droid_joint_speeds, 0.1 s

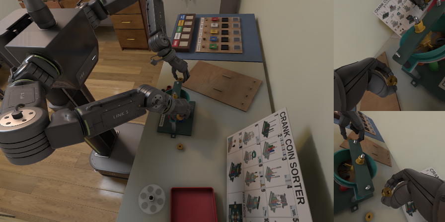R joints 115 49 -125 106 86 -36 26, 549 -160 991, 0 0 -100, 82 58 0, 21, tips 12 22 104, 20 54 105, 6 56 105, -9 35 47, -18 35 43. L joints 109 35 -125 117 51 -51 86, 511 87 939, 0 0 -100, -97 25 0, 21, tips 12 -23 104, 19 -56 105, 5 -56 105, -9 -36 47, -18 -35 43. Torso joints 723. Base. Camera 629 -543 1556, -19 57 -80, 98 19 -10

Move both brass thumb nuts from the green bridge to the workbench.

[-0.52, -0.09, 0.07, -0.46, -0.39, 0.19, 0.29, 0.92, 0.000, 0.000, 0.000, 0.000, 0.000, 0.000, 0.000, 0.000, 0.000, 0.000, 0.000, 0.000, 0.000, 0.000, 0.000, -0.54, 0.15, 0.14, -0.16, -0.46, 0.00, -0.03, 0.93, 0.000, 0.000, 0.000, 0.000, 0.000, 0.000, 0.000, 0.000, 0.000, 0.000, 0.000, 0.000, 0.000, 0.000, 0.000, -0.001, 0.000, 0.000, 0.00]
